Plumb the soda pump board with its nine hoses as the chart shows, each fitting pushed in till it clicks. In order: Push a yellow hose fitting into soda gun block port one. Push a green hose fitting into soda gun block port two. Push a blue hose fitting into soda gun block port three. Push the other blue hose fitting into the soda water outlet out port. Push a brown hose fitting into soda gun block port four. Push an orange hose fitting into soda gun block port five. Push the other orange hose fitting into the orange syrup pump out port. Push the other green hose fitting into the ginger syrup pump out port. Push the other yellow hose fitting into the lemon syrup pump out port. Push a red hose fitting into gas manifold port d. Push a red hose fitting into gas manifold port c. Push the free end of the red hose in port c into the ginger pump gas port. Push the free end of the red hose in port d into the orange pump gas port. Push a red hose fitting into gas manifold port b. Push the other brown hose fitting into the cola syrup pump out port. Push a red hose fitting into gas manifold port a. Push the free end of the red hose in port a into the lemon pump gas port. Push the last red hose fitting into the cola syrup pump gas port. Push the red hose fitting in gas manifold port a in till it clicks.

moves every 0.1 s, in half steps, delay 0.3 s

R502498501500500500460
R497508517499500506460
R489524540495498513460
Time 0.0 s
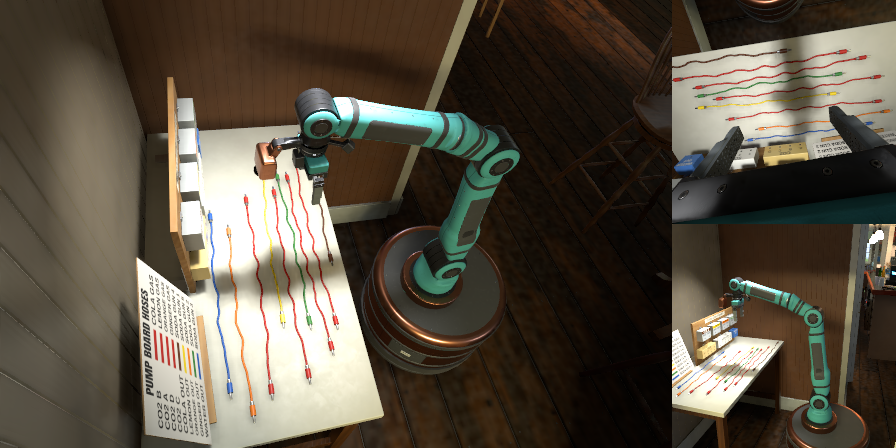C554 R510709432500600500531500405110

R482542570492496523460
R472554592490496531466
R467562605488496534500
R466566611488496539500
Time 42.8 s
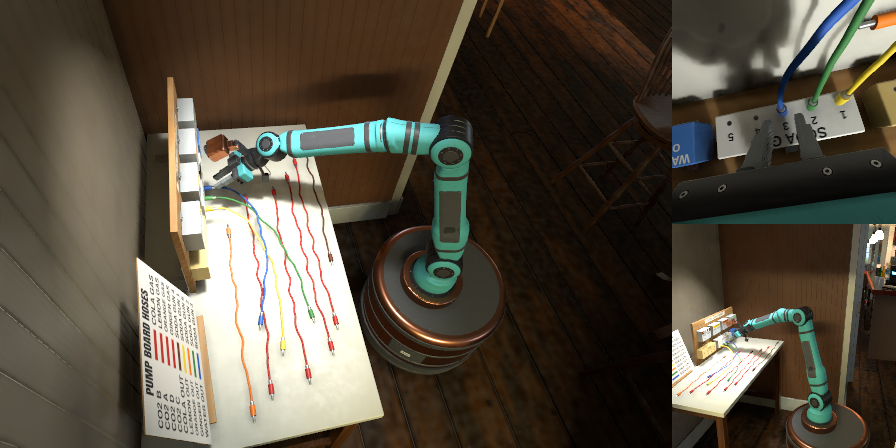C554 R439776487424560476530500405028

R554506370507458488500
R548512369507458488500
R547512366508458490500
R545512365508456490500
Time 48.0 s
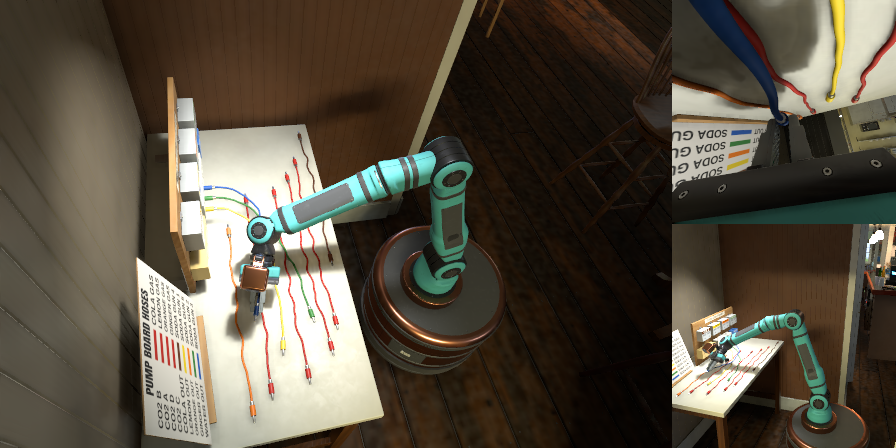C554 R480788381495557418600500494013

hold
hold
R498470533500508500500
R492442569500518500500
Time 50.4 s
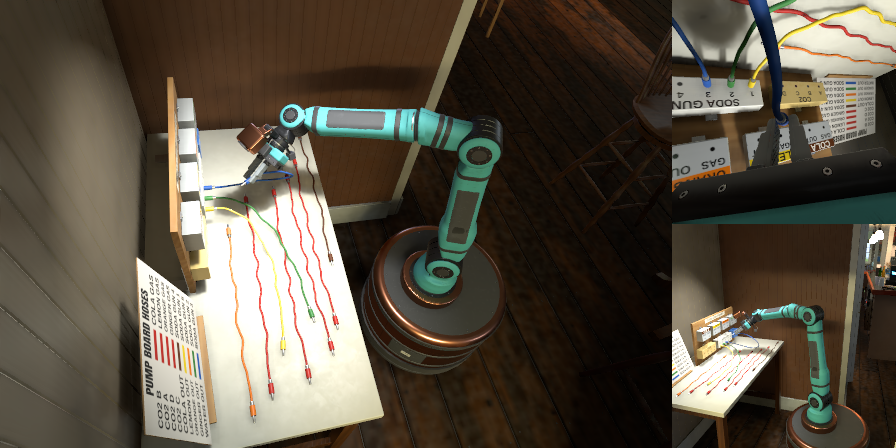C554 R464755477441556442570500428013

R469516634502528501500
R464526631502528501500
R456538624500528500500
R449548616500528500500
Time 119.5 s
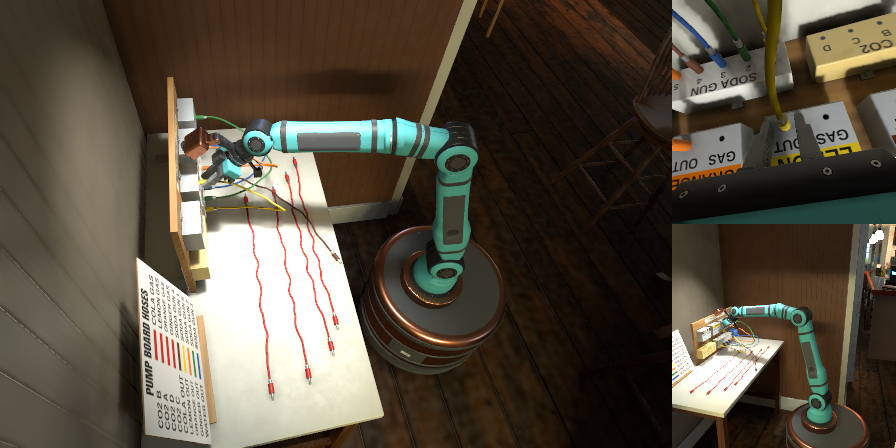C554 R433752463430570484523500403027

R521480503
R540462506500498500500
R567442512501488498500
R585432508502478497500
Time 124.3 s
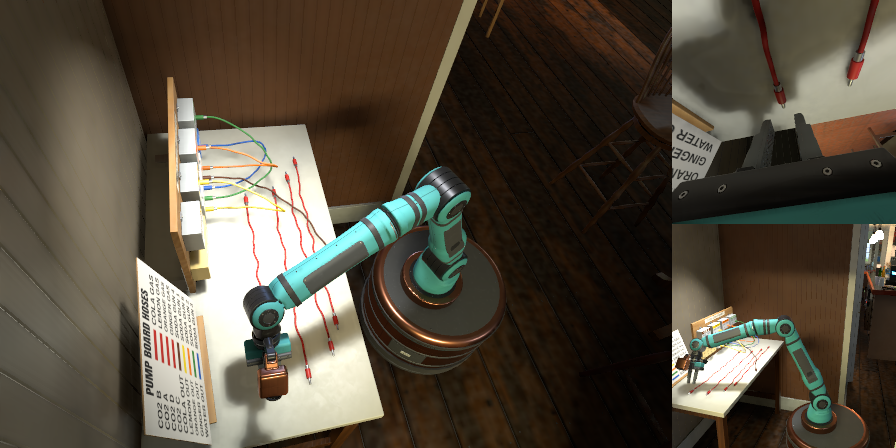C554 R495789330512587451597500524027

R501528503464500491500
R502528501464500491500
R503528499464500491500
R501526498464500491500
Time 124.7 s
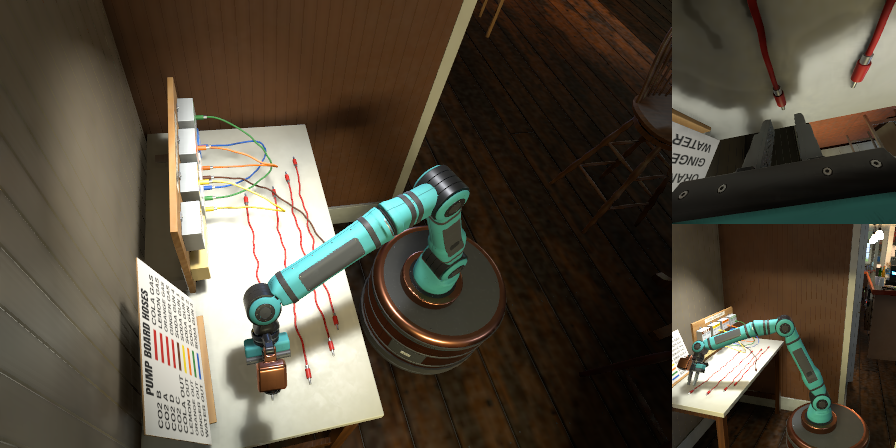C554 R495793330515577438597500524027

R501526498465500492500
R501524498473502494500
R502522501
R502516501
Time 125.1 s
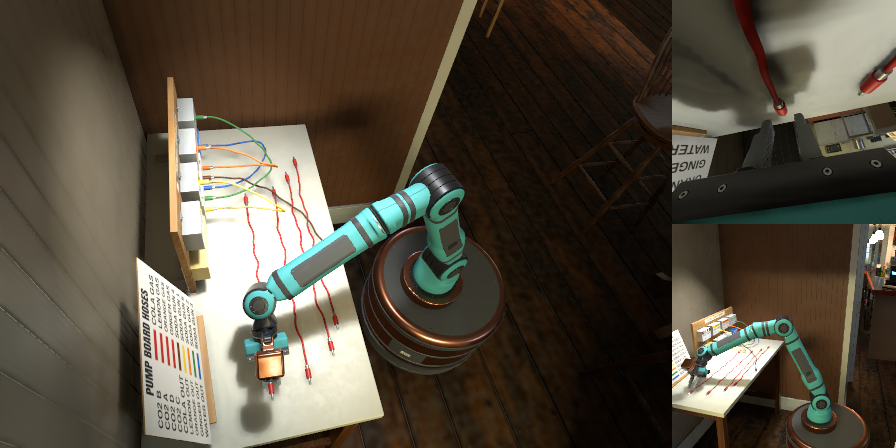C554 R495798329519562424597500524027

R502508501500500500473
hold
hold
hold
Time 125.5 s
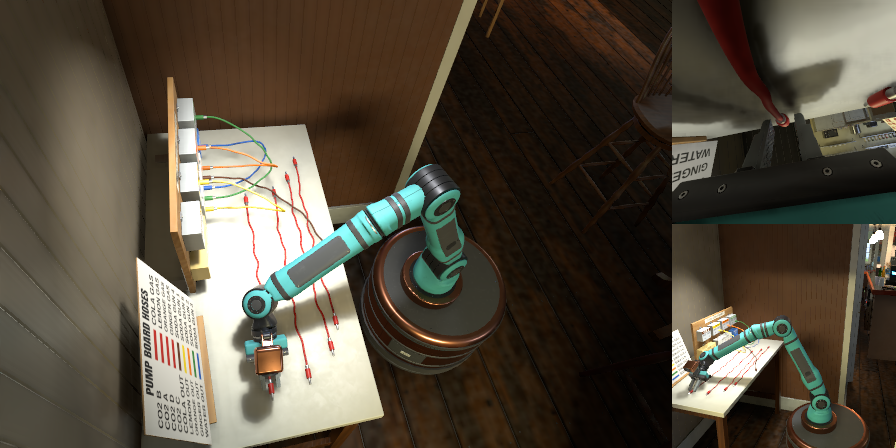C554 R495801329519556420597500523019

R502494501
R501476503
R502448501500502500500
R500408500500508500500
R497374496500514500500
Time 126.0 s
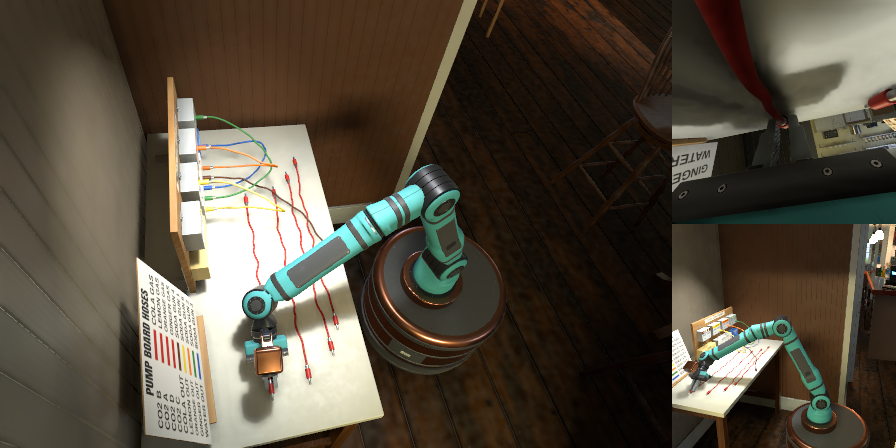C554 R495801329519557420597500523013

R496350495497520501500
R492338493496522500500
R493330492493524501500
R493336492491522500500
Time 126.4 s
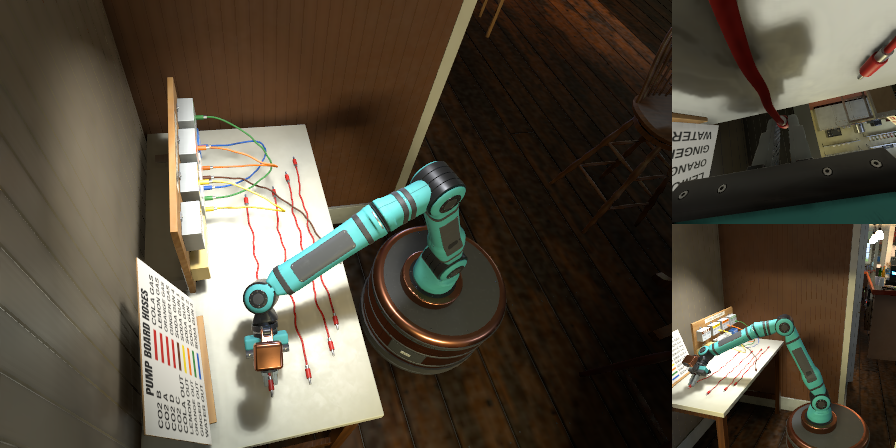C554 R494786329515557419598500518013

R497382494491516500500
hold
hold
hold
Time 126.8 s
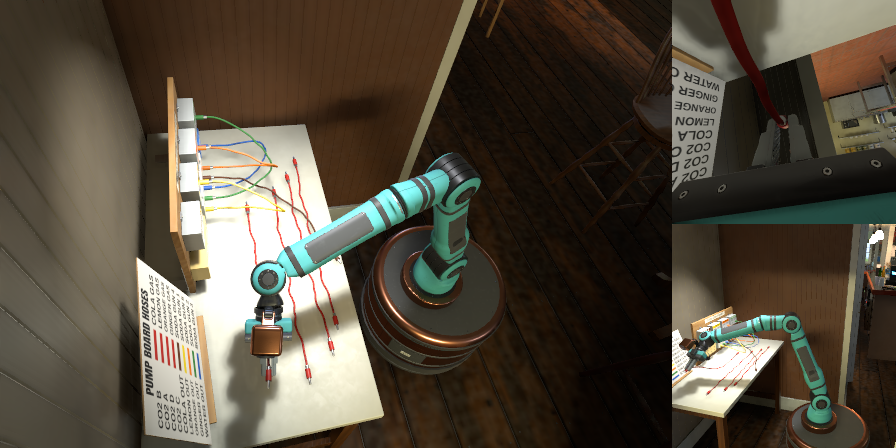C554 R493759327505554416600500505012

hold
hold
hold
hold
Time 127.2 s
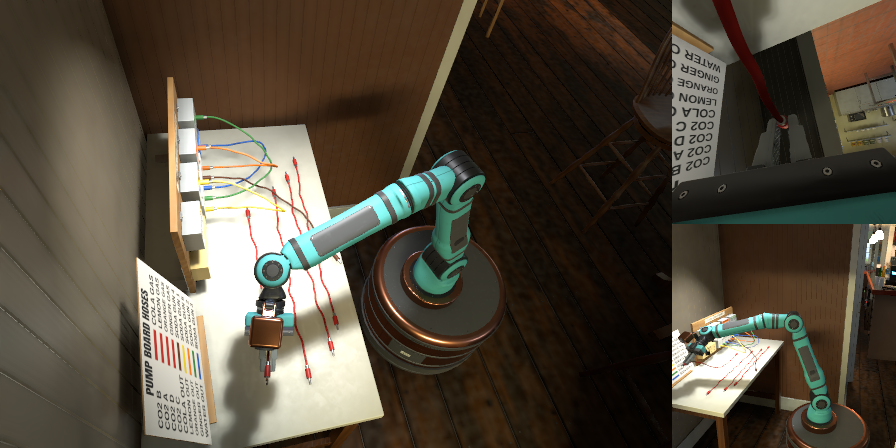C554 R493754326503553415600500503012

R499440497493508501500
R495382493484516500500
R494334490477522501500
R494324490471522502500
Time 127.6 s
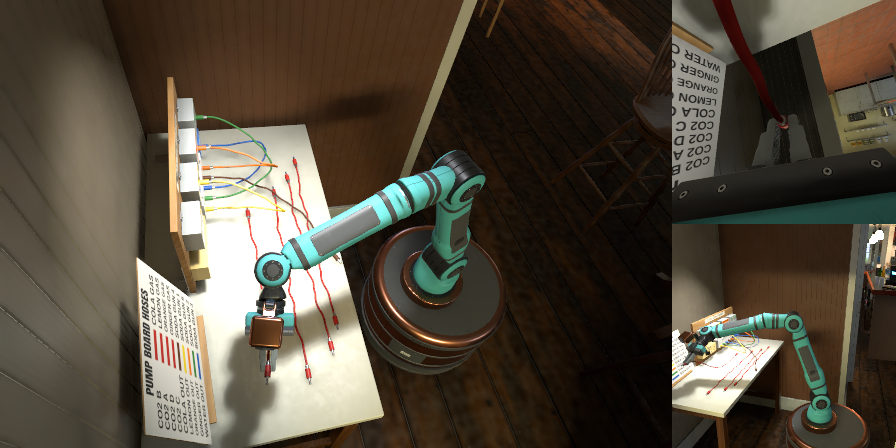C554 R492750326501551414600500501012

R492324489469524503500
R492322489465524506500
R491320491465524506500
R491320491464524507500
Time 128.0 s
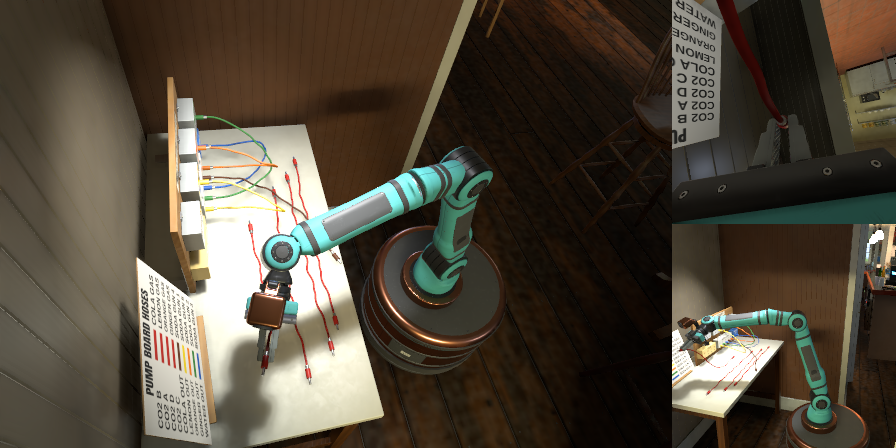C554 R491725324491539408599500490012

R493320492463524509500
R493320492465524510500
R492320493466524511500
R492322493469524510500
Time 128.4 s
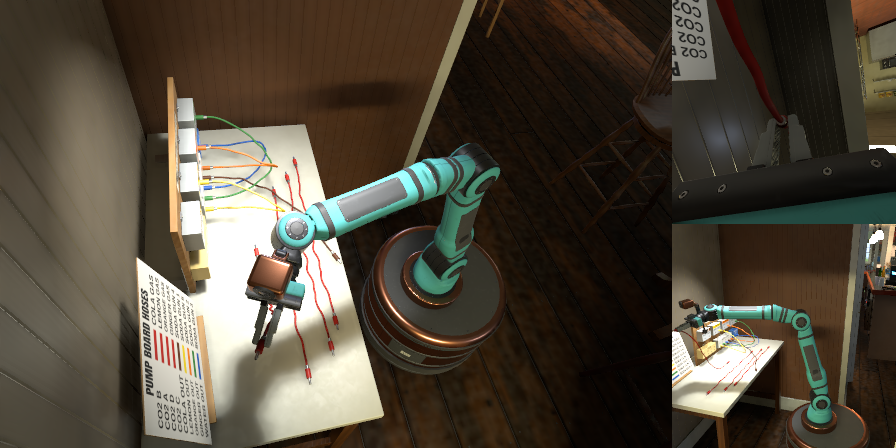C554 R490695322477520405597500476012

R492322493474524510500
R492324493476524510500
R490326494482526508500
R488332500487526507500
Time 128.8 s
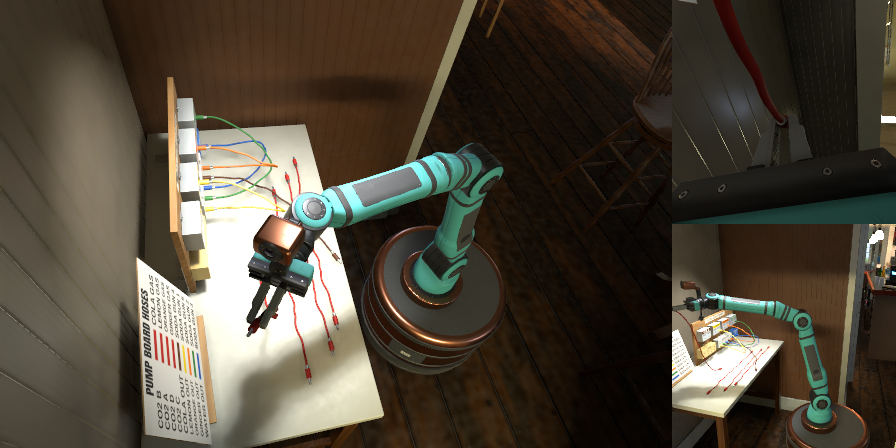C554 R488665320463501407593500463013

R483362531493524505500
R476406569495522504500
R471478605500520500500
R472540624504520497500
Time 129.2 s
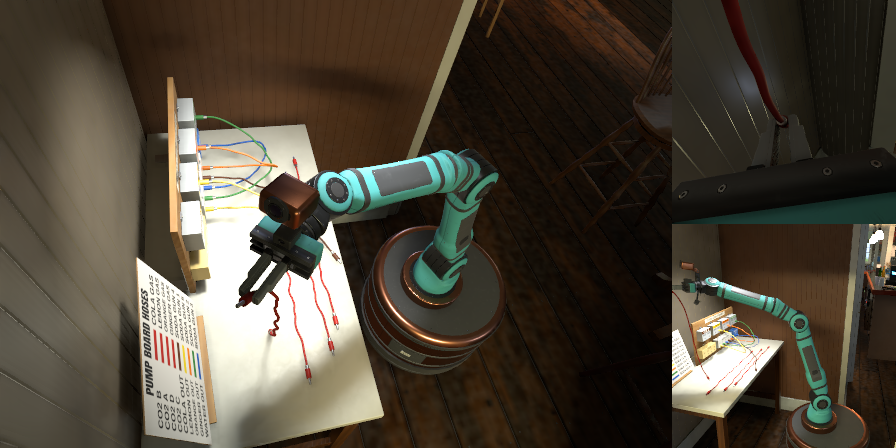C554 R486638320450493413587500450013

R478594623508520493500
R482622616512520491500
R484636608517520486500
R486640604520520484500
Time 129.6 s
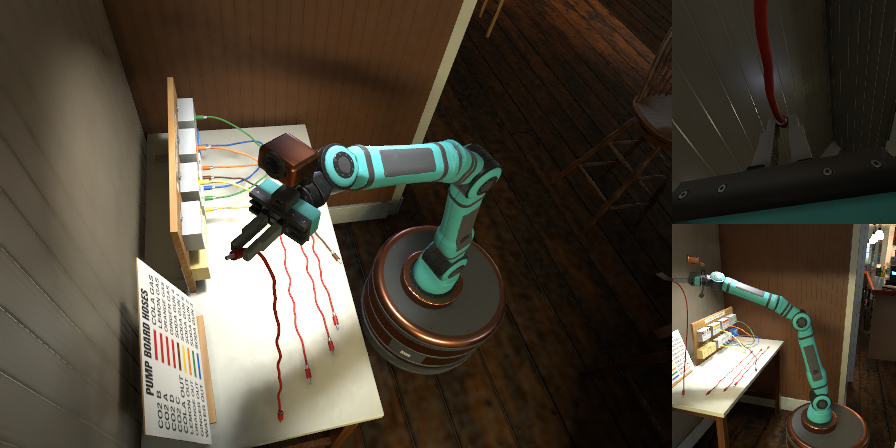C554 R481640339441494420581500441013

R487642602522520480500
R488644601523520479500
R487644602524520477500
R488644603523520474500
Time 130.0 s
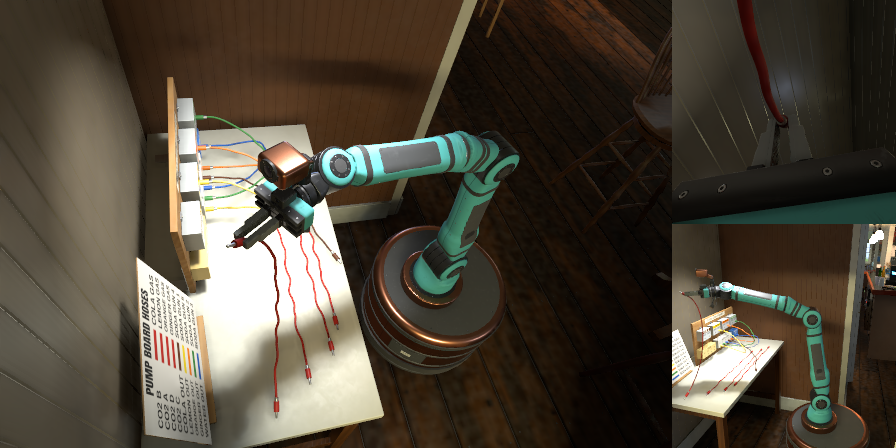C554 R478664357432506427573500432013

R488644603523520474500
R491642603522518473500
R488642603522518473500
R488640603522520473500
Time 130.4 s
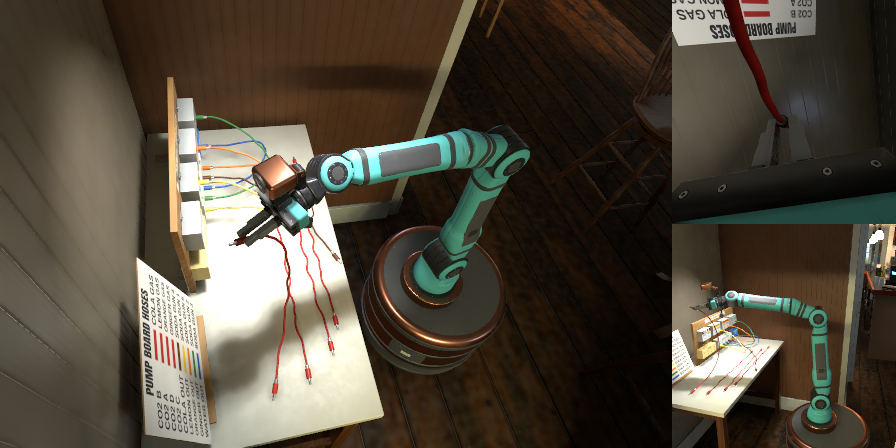C554 R476688374427525437565499424013

R490640604519520474500
R491640603517520477500
R491640603513520480500
R489640602511520483500
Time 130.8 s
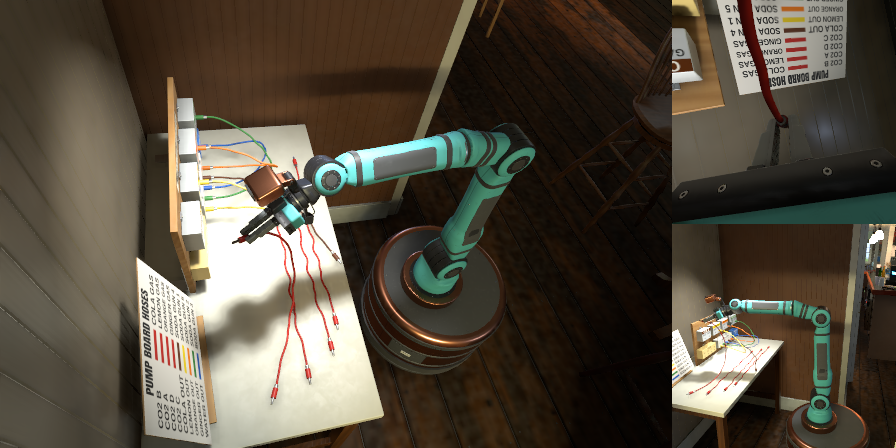C554 R474713391426543449557499417013

R489638602508520486500
R489636602506520490500
R488634601504520493500
R485632601503520495500
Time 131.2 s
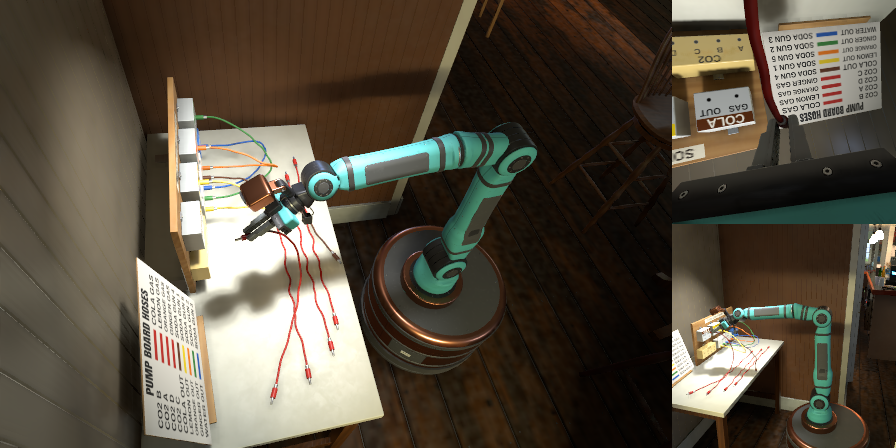C554 R472737408426554460547500412013

R474630605501520498500
R461624607501518498500
R442616605502518501500
R427604599502518501500
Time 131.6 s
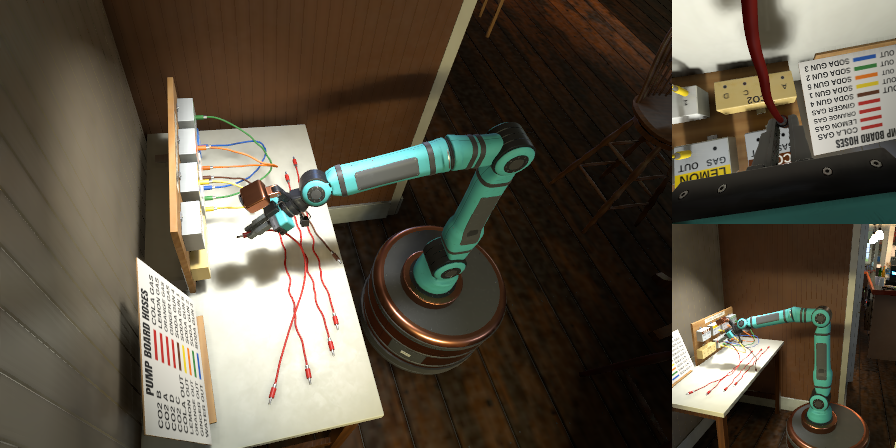C554 R469760426423557469536499407013

R417586575502518501500
R415564546500516500500
R429540518
R446522502
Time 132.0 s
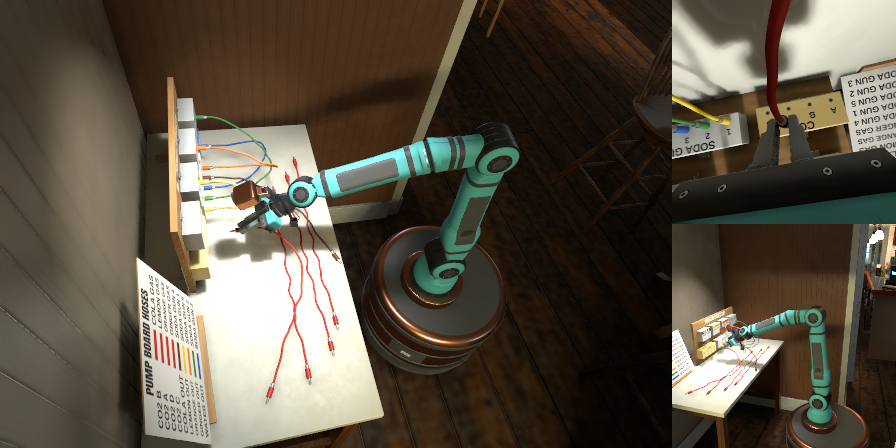C554 R458779442421557478527499404013

R470506497
hold
hold
R501498498
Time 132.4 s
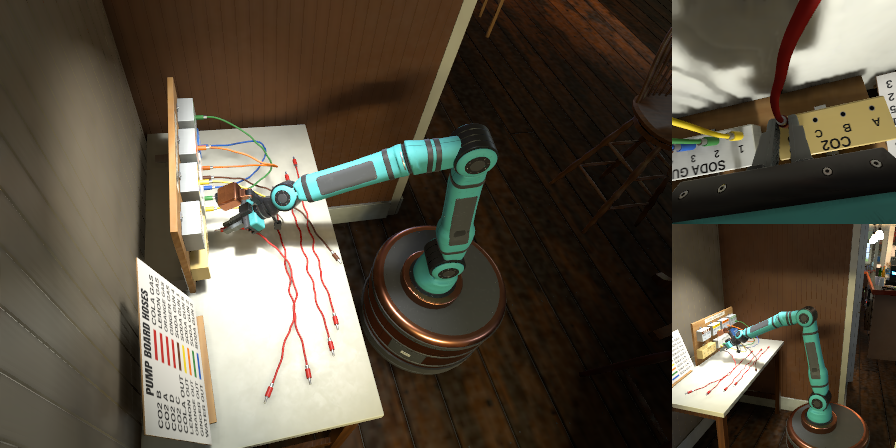C554 R447785445420557481523499403013

R501498498
hold
hold
hold
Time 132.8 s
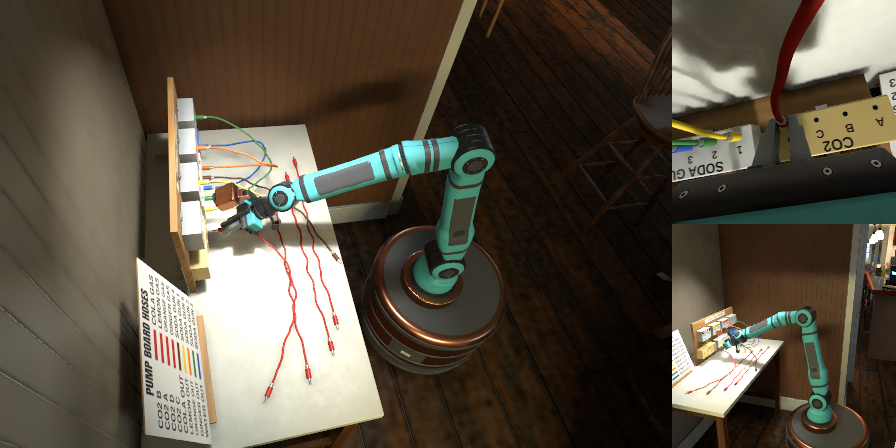C554 R447785444420557481523499403013

R504496497
hold
R504498497
hold
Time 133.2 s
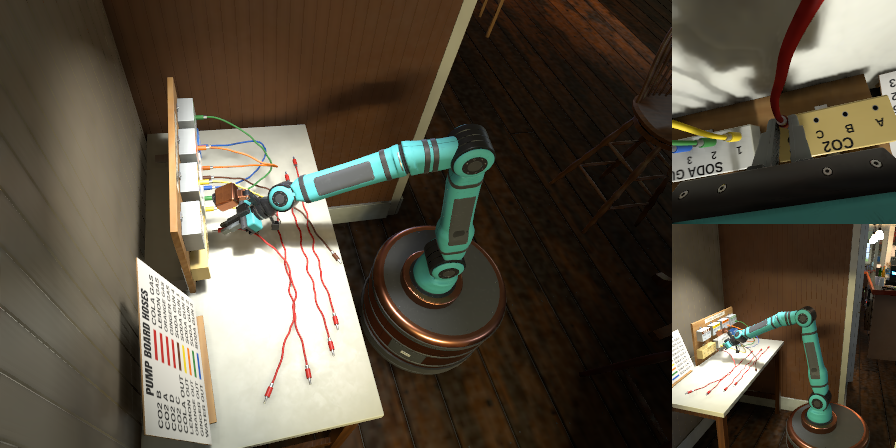C554 R447785444420557481523499403013

hold
hold
R490494497503500499500
R481492494
R474494493
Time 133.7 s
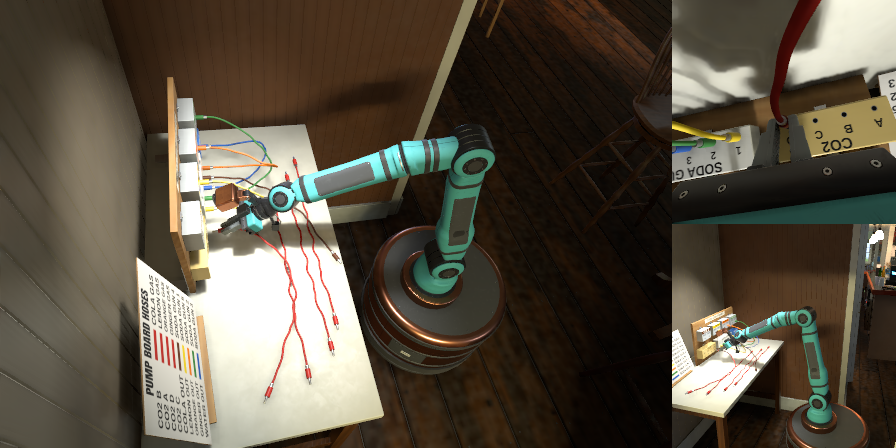C554 R447785444420557481523499403013

R474496493
R476496494
R476496494
R474496493499500502500
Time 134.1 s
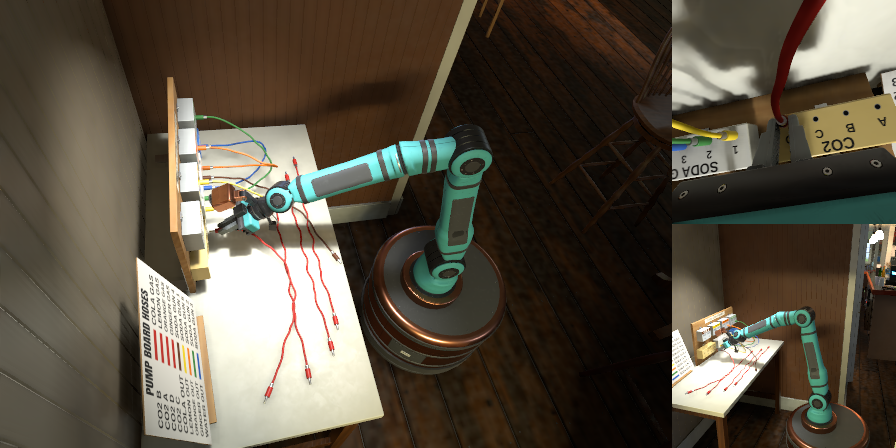C554 R444784443420557482523500403013

R473498492
R479496493
R481494494500500500500
hold
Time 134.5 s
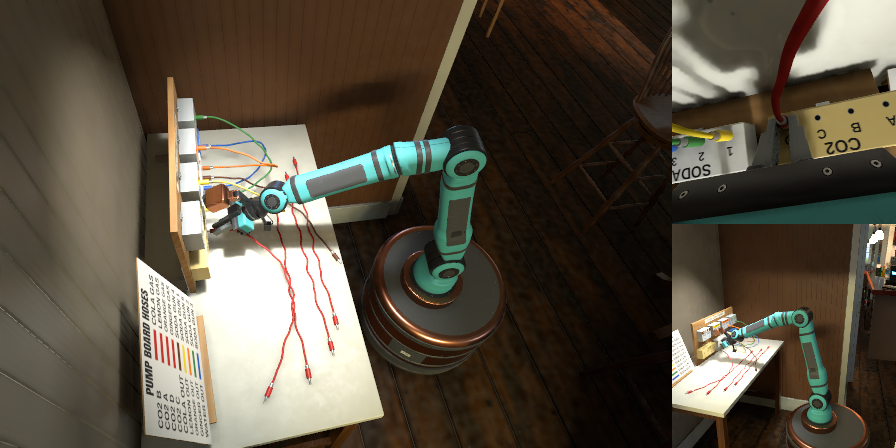C554 R440784442420558482523500403013

R490496497501500503500
hold
R490498497
R490498497499500502500
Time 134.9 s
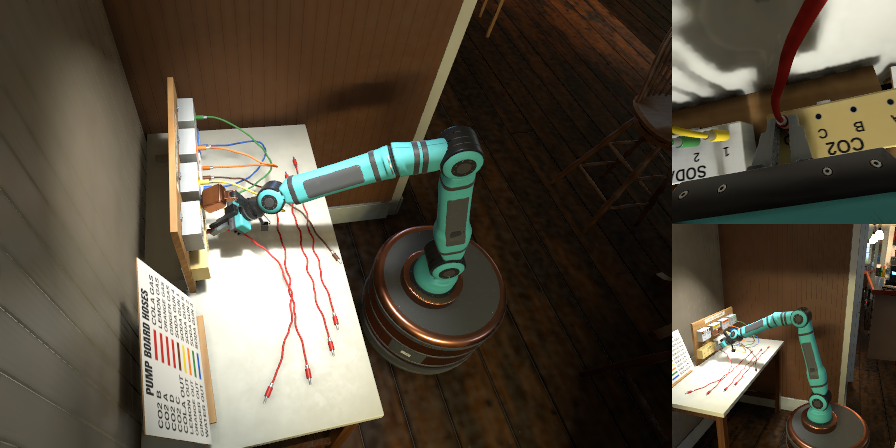C554 R439784442420558482522500403013

hold
hold
hold
R495498497
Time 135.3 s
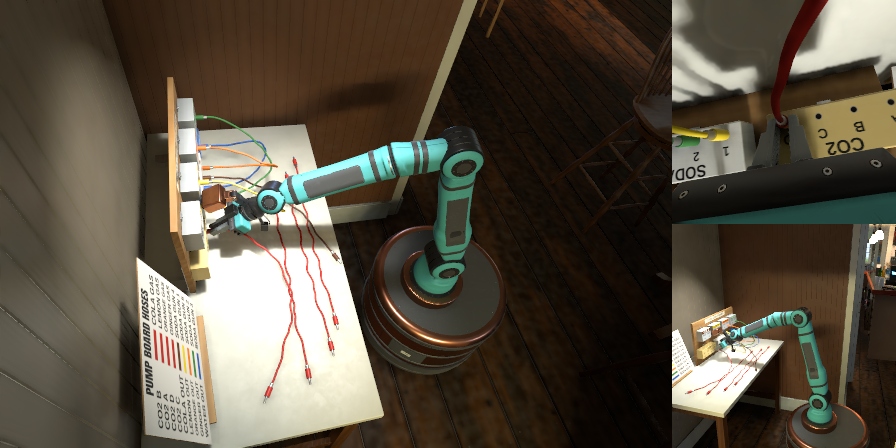C554 R439784442420558482522501403013

R501498498499500502514
hold
R503496499
hold
R508492502
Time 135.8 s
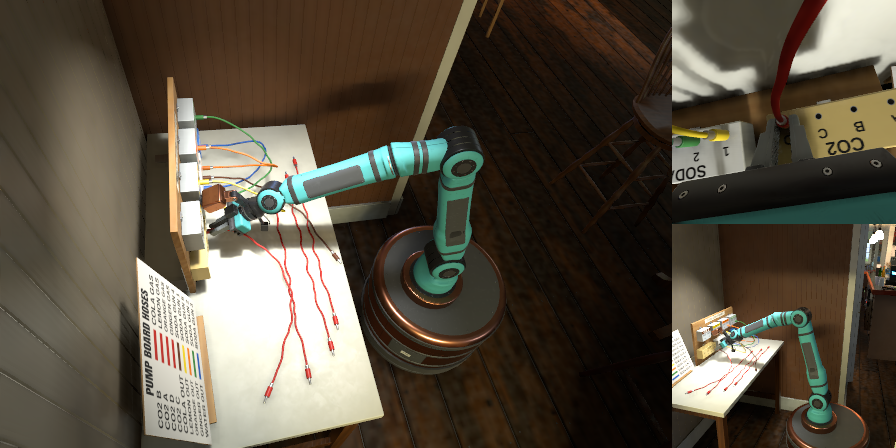C554 R438784442420557482522500403027

R522484505
R541470509500498500500
R565450511501488498500
R580438508503476495500
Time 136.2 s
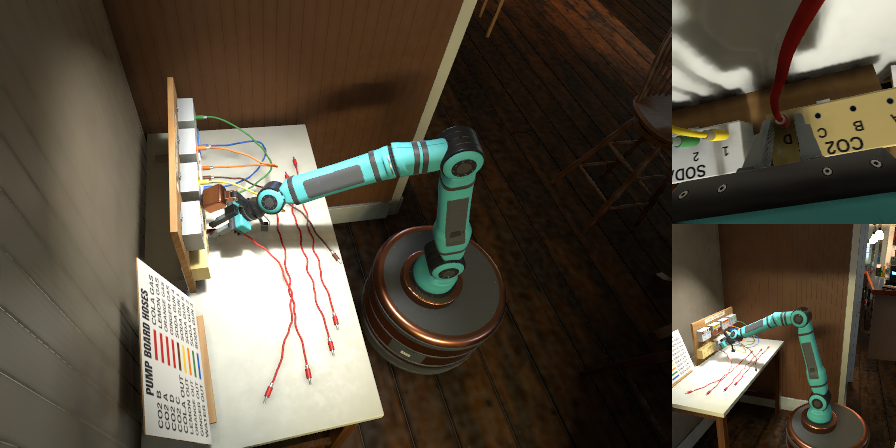C554 R439783442420557482522500403027

R592438494503464490500
R599448475504458489500
R600470448504456489500
R597490428507456488500
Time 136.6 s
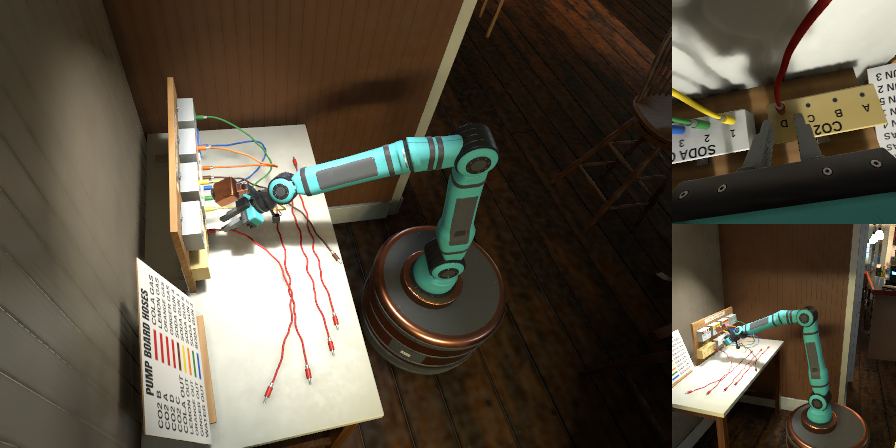C554 R451775443424559474533501406027

R593506414507454488500
R590514408507454488500
R588516407506454490500
R586518406508454490500
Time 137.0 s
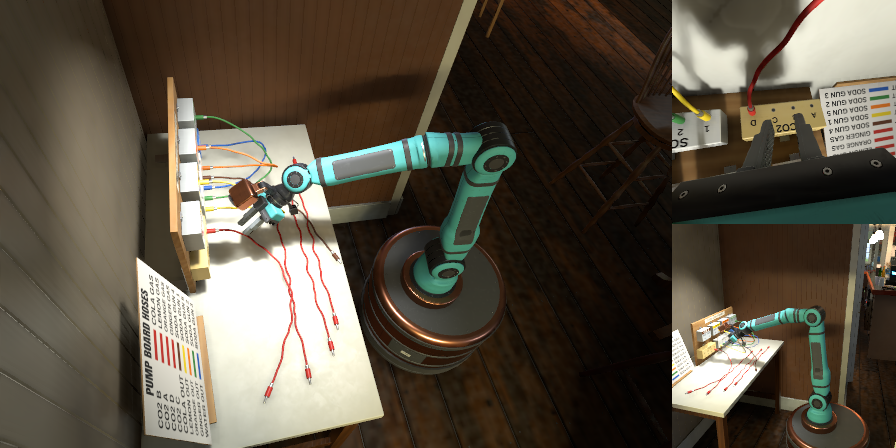C554 R468772433437565458556501417027

R586520406508454490500
R588520407509454491500
R588520407509454491500
R587518409511454492500
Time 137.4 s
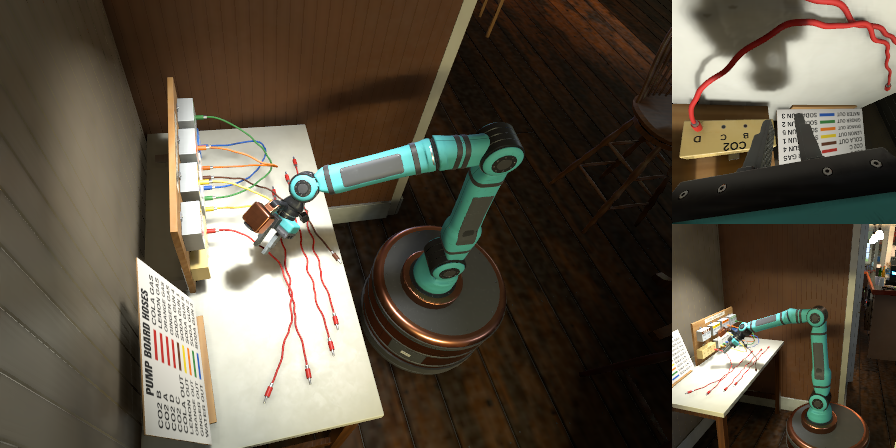C554 R482775417453570447576501435027

R587518409511454492500
R586520411511456492500
R588520412511456492500
R588522412510454494500
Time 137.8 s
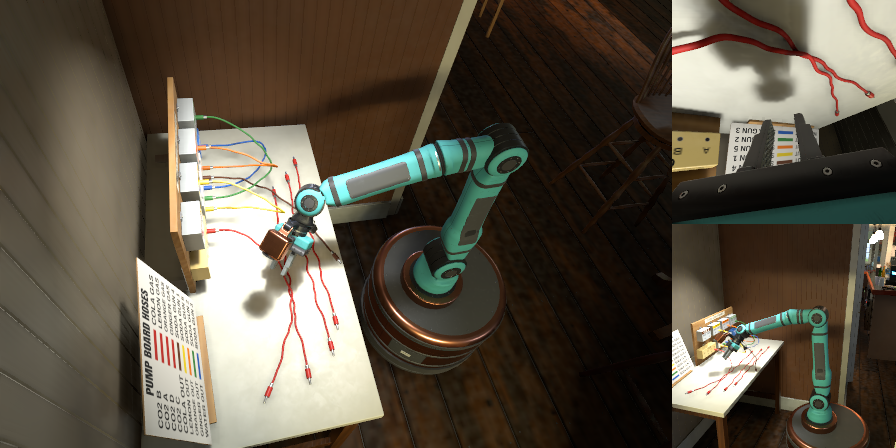C554 R496778402471576442590501457027

R587522413512454495500
R587522413511454497500
R584522414513454498500
R586522415513456498500
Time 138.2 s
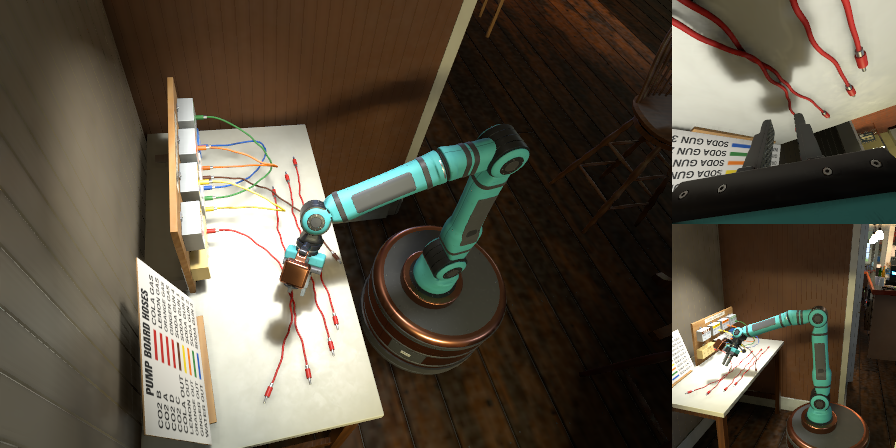C554 R513782385491581442599501485027

R583522416512456500500
R580522421512458500500
R567518432509466500500
R552514447505476498500
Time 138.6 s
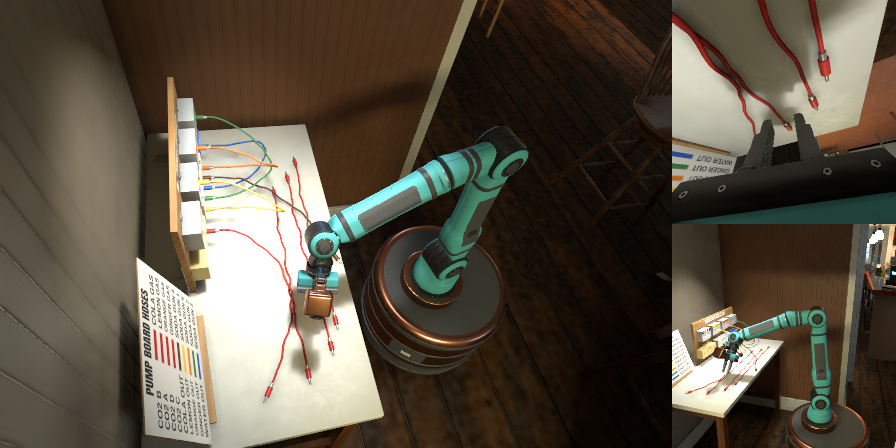C554 R525786372503585447600501507027

R532508467503486499500
hold
hold
R503498499
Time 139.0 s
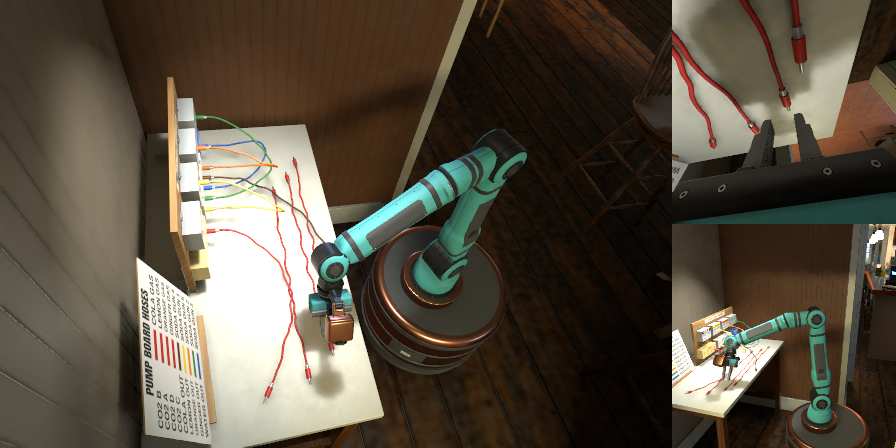C554 R534789362512587452597500524027

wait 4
R501498503
R500498504
hold
hold
hold
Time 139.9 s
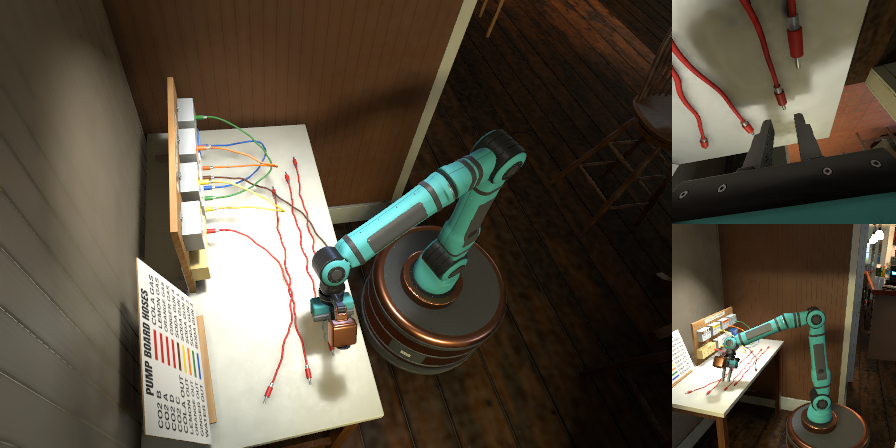C554 R535789362512587452597500525027

R503508499488500498500
R503518499476500494500
R503526499466500490500
R503526499464500491500
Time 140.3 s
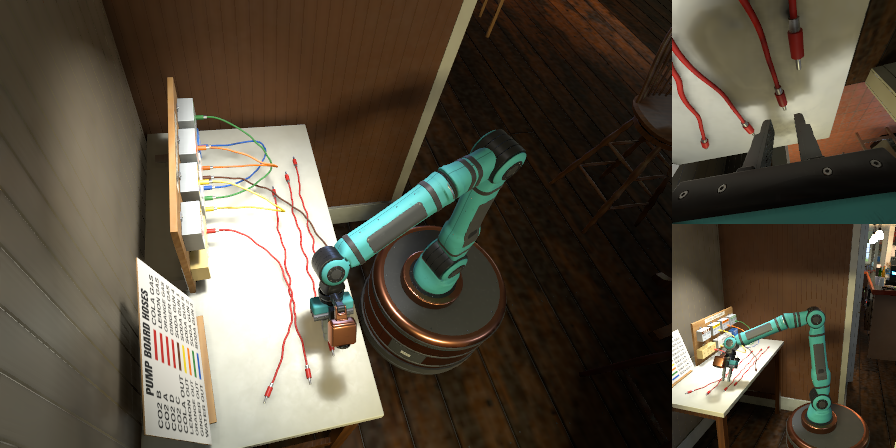C554 R535789362513586451597500525027

R504526497462502490500
R504526497464502491500
R502526497464502491500
R502526497465500492500
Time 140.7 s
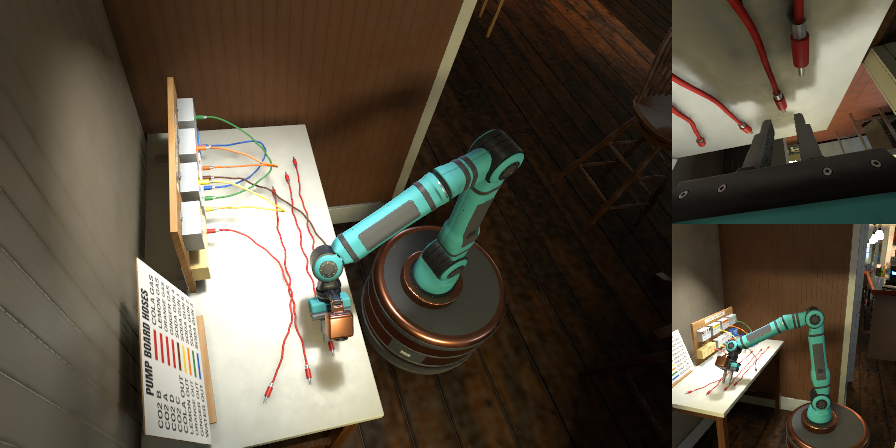C554 R535794361517574435597500525027

R501524498473500494500
R503522499
R502514501
R502510501500500500473
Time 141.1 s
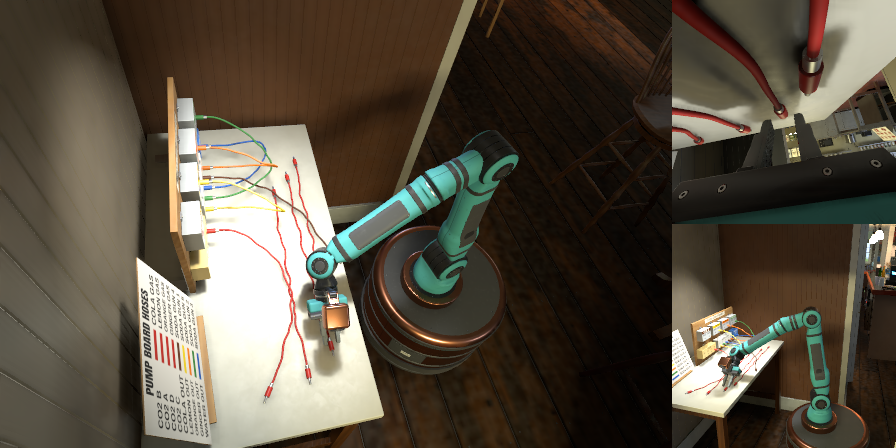C554 R535800360520557421597500524027

hold
hold
hold
R502496501
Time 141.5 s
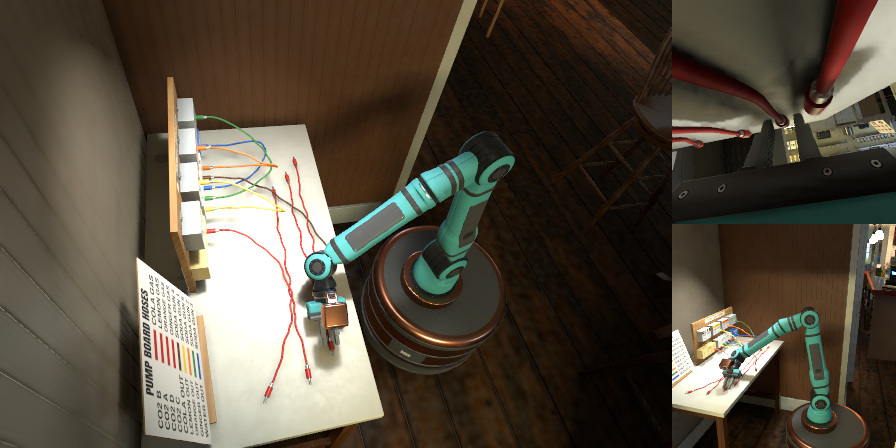C554 R535801360520557420597500524014

R502476501
R500450500500502500500
R499412497500508500500
R497380494500514500500
R493354487499520502500
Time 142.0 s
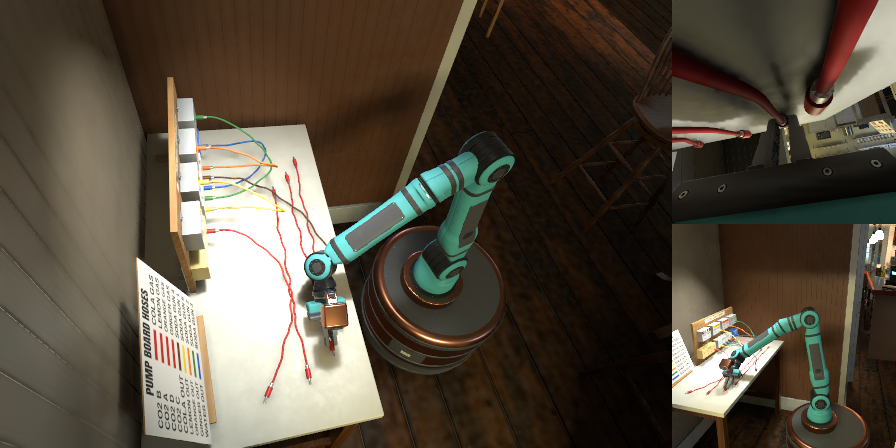C554 R535800360520557420597500524013

R492342482497522501500
R491336479493522501500
R492342477489522499500
R495386484
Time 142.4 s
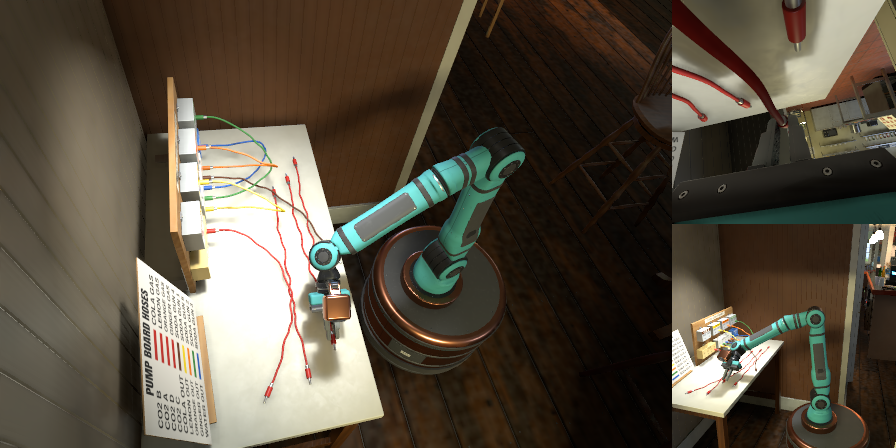C554 R534780359513557419599500516012

R499438493
hold
hold
hold
